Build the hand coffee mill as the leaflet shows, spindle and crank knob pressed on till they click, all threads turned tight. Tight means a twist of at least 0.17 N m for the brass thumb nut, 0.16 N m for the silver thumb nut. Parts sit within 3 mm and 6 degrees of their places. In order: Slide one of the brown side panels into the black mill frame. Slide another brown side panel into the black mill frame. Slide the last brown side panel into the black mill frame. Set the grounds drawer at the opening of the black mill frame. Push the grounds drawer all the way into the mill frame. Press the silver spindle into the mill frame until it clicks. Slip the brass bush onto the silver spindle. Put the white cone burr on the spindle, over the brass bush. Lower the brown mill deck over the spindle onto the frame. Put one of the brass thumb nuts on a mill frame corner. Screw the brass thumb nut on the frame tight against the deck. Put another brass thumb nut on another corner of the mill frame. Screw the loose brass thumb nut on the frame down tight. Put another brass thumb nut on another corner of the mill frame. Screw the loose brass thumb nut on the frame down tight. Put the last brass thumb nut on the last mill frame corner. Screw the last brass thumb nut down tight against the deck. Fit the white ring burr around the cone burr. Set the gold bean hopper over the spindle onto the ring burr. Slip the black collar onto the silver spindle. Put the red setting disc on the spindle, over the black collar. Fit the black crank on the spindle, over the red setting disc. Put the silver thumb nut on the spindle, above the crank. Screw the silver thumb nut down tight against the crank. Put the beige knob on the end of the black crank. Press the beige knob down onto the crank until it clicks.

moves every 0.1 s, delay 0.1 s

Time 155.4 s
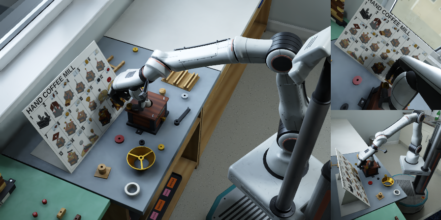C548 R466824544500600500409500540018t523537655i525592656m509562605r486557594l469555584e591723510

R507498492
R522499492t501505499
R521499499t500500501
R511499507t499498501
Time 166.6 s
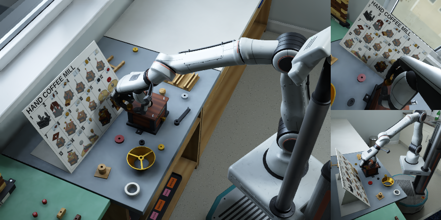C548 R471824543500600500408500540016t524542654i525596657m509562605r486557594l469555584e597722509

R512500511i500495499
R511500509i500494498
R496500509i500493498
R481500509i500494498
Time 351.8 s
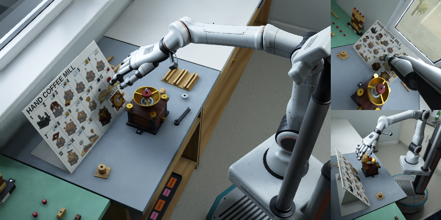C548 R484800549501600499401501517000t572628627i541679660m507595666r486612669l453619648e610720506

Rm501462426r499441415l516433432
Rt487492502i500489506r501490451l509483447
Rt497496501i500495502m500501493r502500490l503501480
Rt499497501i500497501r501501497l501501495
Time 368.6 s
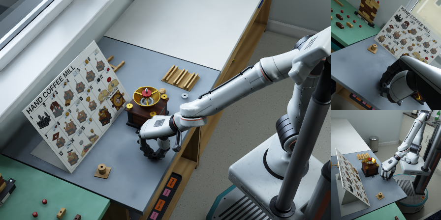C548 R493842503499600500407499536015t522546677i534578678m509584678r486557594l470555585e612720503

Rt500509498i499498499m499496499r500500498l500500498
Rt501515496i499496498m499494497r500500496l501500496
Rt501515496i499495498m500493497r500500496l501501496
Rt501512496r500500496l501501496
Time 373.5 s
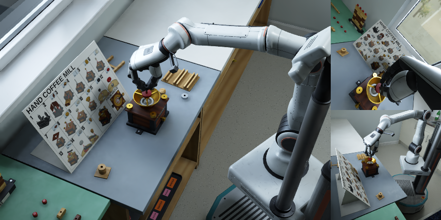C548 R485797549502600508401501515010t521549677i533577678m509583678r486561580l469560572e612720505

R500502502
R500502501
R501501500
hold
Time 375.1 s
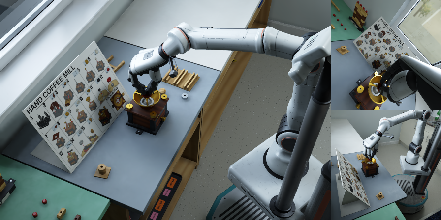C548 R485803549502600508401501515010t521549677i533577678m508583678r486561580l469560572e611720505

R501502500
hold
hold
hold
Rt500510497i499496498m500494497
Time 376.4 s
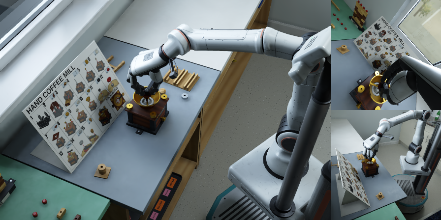C548 R485804549502600508401501515028t521541676i533589678m508592677r486560582l469558575e611720505

Ri501503500m501499500r500498509
Rt500501500i501498500m500498500l500500504
Rr500499506l500500502
Rl501500502
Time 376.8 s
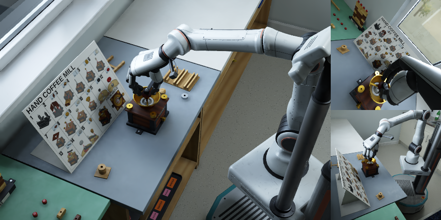C548 R485804549502600508401501515028t521542676i534591678m509591678r486557591l469556582e611720505

Rr500500502l501500502
Rl501500502
R501497500l500499502
R502494500
R502488500
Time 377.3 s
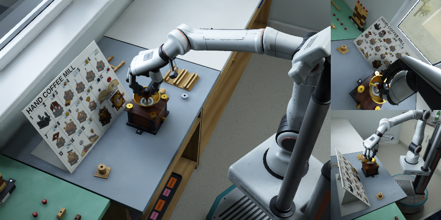C548 R485803549502600508401501515028t521542677i534591678m509591678r486557593l470555585e611720505

R501482500
R501480500
R501484500500500499500
R501489500
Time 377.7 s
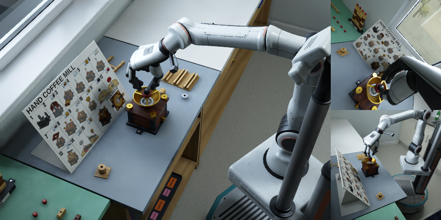C548 R485796549503600508401501515028t521542677i534591678m509591678r486557593l469555585e612720505

hold
hold
hold
Ri500502500
Rt500490502i499513503m499492495
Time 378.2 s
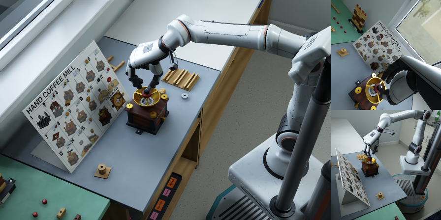C548 R485795549503600508401502515028t521542677i534591678m509591678r486557593l469555585e612720505

Rt499471504i497533504m498475472
Rt500454501i493545500m499471447
Rt500456496i489540494m503482445
Rt501472495m502496466
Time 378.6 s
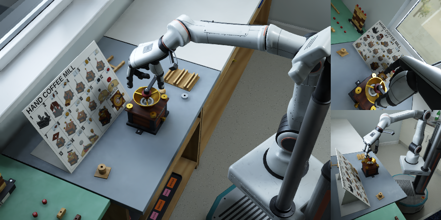C548 R485795549503600508401502515082t521497678i526640679m508560623r486557593l469555585e612720505

Ri495509497m500500486
Rm500501494
Rm500502495
R502499501t500504501i500495501
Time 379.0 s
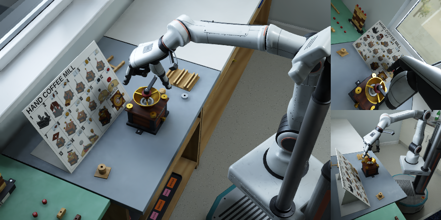C548 R485795549503600508401502515098t522484675i521646677m509561607r486557593l469555585e612720505

R506499501t500510501i500489501
R511499503t500514501i500490500
R517499505t500513500i500493499
R523499507500499500500t500512500i500492499
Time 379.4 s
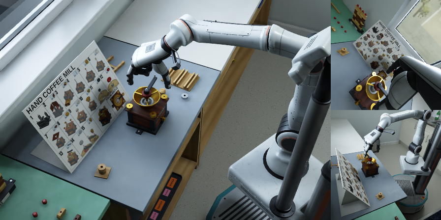C548 R489795551503600508401502515077t522499677i522633678m509562606r486557593l469555585e615719504

R528499509499498500500t500512500i500489500
R533500511499498500500t500513500i500488500
R534502512500498500500t500511500i500488500
R533505513500497500500t500509499i500488494
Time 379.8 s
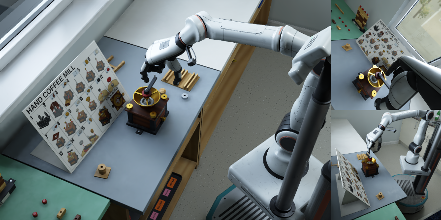C548 R502795555502600508401501512054t522515677i522618678m509562606r486557593l469555585e623720499

R531509515499495499500t500509494i500488487
R528514517498494499500t500510486i502488480
R524519519498493499500t500508485i502490485
R520524520498493499500t500502492i501497493
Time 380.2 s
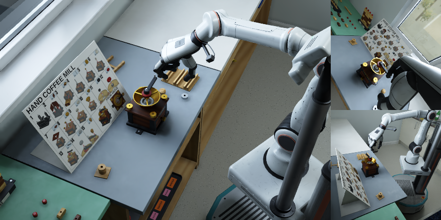C548 R514801562500600506400500503032t522528664i524600658m509562606r486557593l469555585e625720496

R515527520498492500500t501505491i500498499
R511528520499491500500t501506493
R509528520499491500500t501504495
R508529520498491499500t501503499
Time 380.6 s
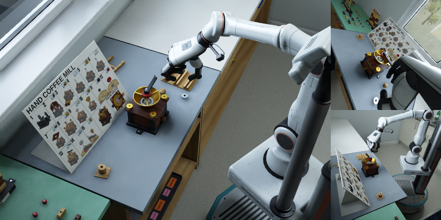C548 R519813571499600503401500489025t523534655i524598657m509562606r486557593l469555585e617719503

R508530520498491499500t500498502i500499499
R507528518499491500500t500502500
R506525515499492500500
R505520512499495500500i500500501
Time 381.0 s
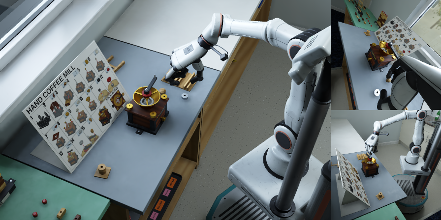C548 R522826578499600500403499476023t523535655i524597656m509562606r486557593l469555585e608721515

R504515507500497500500
R502509502
R501505500
R501503500
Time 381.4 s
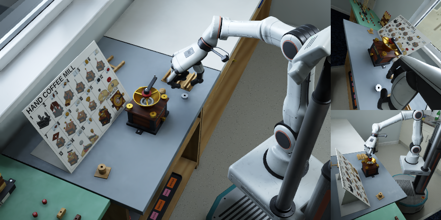C548 R523831580499600500404499473023t524536655i524597657m509562606r486557593l469555585e606721518

R501501500500500500500
R501500500
R501500500
hold
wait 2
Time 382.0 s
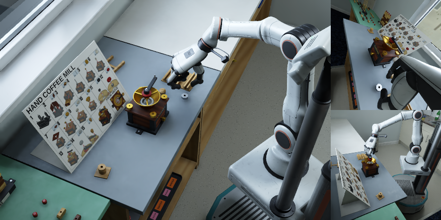C548 R523831581499600500404499473023t524536655i524597657m509562606r486557593l469555585e606721519

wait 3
R500507499
R499515499
R499525500
R499530501
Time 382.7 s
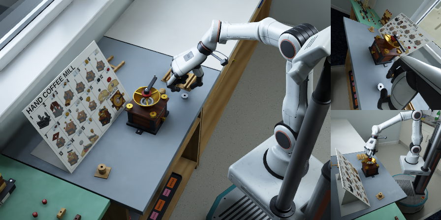C548 R522838580500600500404500473023t524536655i524597657m509562606r486557593l469555585e604722521

R500527500500500500500
R500518499
R501508499501500500500
hold
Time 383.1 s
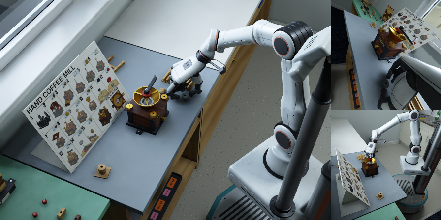C548 R522847580500600500404500473023t524536655i524597657m509562606r486557593l469555585e601724525

hold
R500499500
R500500500
R501501500
R501503500
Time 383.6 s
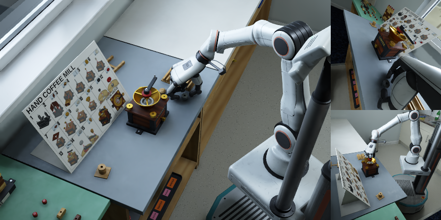C548 R522847580500600500404500473023t524536655i524597657m509562606r486557593l469555585e601724525

R501504500
R501499500
hold
Ri500501500
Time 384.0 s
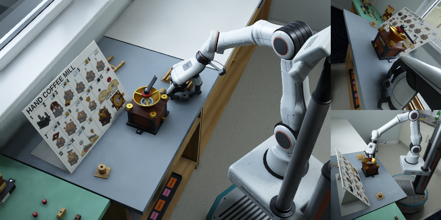C548 R522847581500600500404500473023t524536655i524597657m509562606r486557593l469555585e601724525

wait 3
Rt501502500i500498500
Rt501505500i500495500
hold
Ri500495500
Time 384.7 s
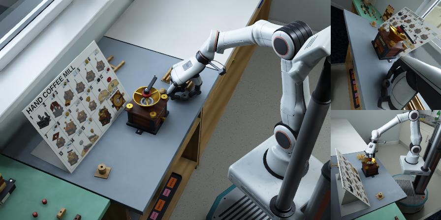C548 R522847581500600500404500473017t524540655i524594656m509562606r486557593l469555585e601724525

Ri501495500
Rt500501500i501495500
Rt500502500i501495500
Rt500499500i500499500
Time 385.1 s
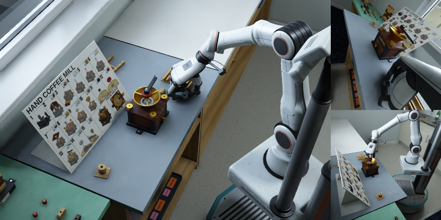C548 R522847581500600500404500473013t524541655i525589657m509562606r486557593l469555585e601724525

Rt500501499i500498499m500500499l501500499
Rt500504498i500497498m500500495r500500496l501501497
Rt501506498i501495498l501501496
Rm500500495r500500496l501501496
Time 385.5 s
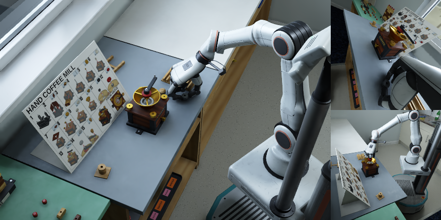C548 R522847581500600500404500473012t524542654i525588656m509562602r486557590l470556582e601724525

Rt501506498i501494498m500500496r500500496l501501496
Rm500500496r499500496
Rt500505499m500500496r499501496l500501497
Rt500502500i500497499m500500496r500501496l500501497
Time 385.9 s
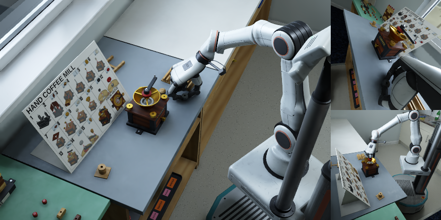C548 R522847581500600500404500473011t524543654i525588656m509562596r486557586l470557577e601724525

R501494499m500500496r500501497l500501497
R500487498500501501500m500501498r500502498l500500499
R496477492500504501500m500501500r499501500
R493469485500507500500
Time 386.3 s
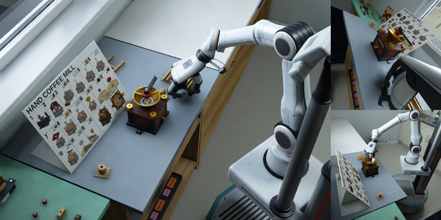C548 R521842579499600500403499476012t524542655i525588656m509563593r486559583l469558575e603722522

R490462481500510500500t501504499m500500501l501500501
R488457478500511500500i501496499r500501500l501500500
R488455477500511500500t501505498m500500498r500501499l501501499
R488455477499512501500t501505498i501495498m500500497r500501497l500501498
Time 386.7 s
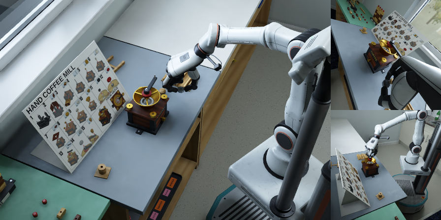C548 R516824570500600500400500492012t525542655i525588657m509563593r486559583l469558575e613720507

R488455477499512501500t501506498i501494497m500501497r500501497l500501498
R488455477499512500500m500501498r500501498
R486455477500512500500r500501498l500500499
R483458478500512501500m500500499
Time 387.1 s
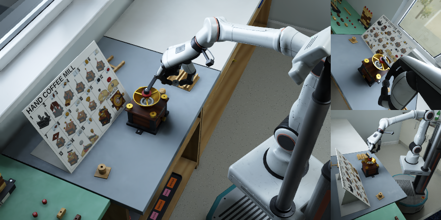C548 R511805560500600500401500511012t525542654i525587656m509564590r486560580l469559573e623720498

R474465480499514501500
R464475484499515501500
R458487489499514501500
R458495493499512501500
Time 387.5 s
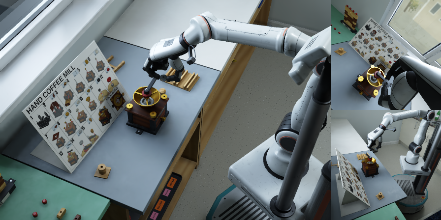C548 R496793553499600500405499532012t525542655i525587656m509564589r486561579l468559573e621720501

R468501496500509501500
R480503497500506501500
R491503499
R498503500i500495498
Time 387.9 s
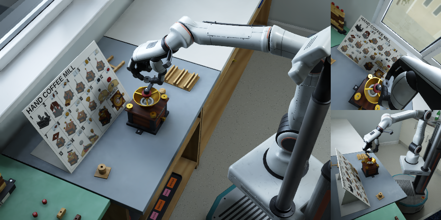C548 R485794551499600500409499541012t525542655i525587656m509564589r486561579l468559573e614720504

R501503500t500504499i500496499m500500499
Rt500503499i500498499m500500501l501500500
Rm500499503r500500502l501499502
Rm500499504r500499503l501499503
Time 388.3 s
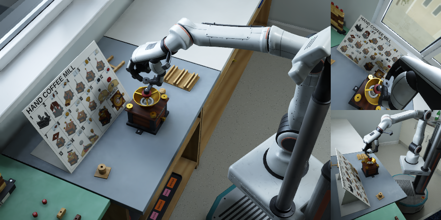C548 R485795551498600500409499541012t524542655i525588657m509564591r486561580l469559573e614720504

Rm500499503r500499503
hold
hold
R502503500m500500501r500500501l501500501
R502507500
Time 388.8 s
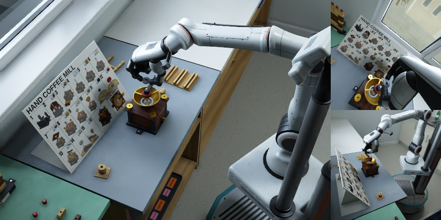C548 R485795551498600500409499541012t524542655i525588657m509563593r486560583l469558575e614720504

R501511500
R500512500
R501511500
R501509500
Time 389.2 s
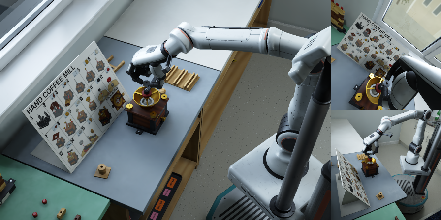C548 R485801551499600500409499541012t524542655i525588657m509563594r486560584l470558576e613720504

R501506501500501500500
R500504502
R500503502
R500503502
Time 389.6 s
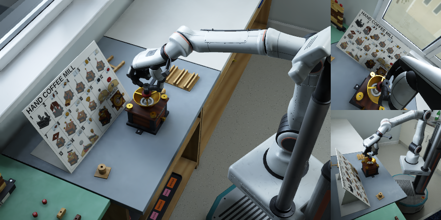C548 R485804551499600500409499541012t524542655i525588657m509563594r486560584l470558576e612720505

R501502500
hold
hold
Rt501503499i501497499
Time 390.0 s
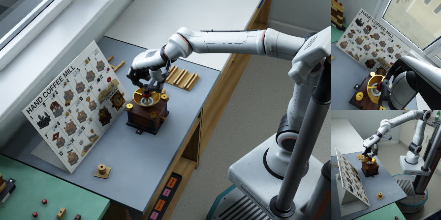C548 R485805552499600500409499541012t524542655i525588656m509563594r486560584l470558576e612720505

hold
Rm500500499r499500499l500500499
hold
Rt501504499i500496499
Rt501506498i500494498
Rt501511496i501490496
R501500500t501510496
Rt500503499i500497499
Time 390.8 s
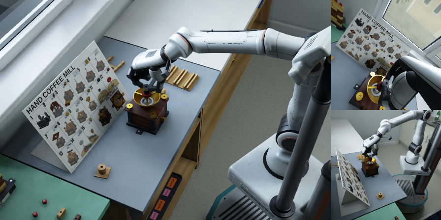C548 R485805552499600500409499541010t524543654i525587656m509563593r485559583l469558575e612720505

R501500499t500499500i500501500
Rt500498500i500502500
Rt501497500i500503500
Rt500497500
Rt500497500i500503500
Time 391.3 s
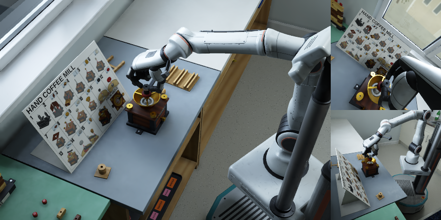C548 R485805551499600500409499541015t525540654i525590657m509563593r485559583l469558575e612720505

Rt500499500i499504500m500499504r500499503l500499502
Rt500501500i499503500m500499507l500500504
Rm500500508l500501504
Rm500500507r500500503l500501504
